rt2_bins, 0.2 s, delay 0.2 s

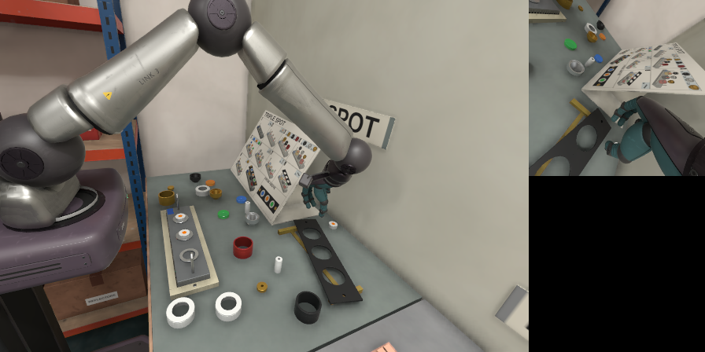R 633 0 98, 22 0 -98, -2 100 0, 36, tips 15 21 124, 24 73 126, 6 72 126, -10 40 66, -21 39 59. Base. Camera 227 -474 472, 40 81 -43, 91 -41 7

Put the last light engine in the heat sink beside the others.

0 148 131 120 127 125 136 158 128 128 128 128 128 128 128 128 128 128 128 128 128 128 128 128 128 128
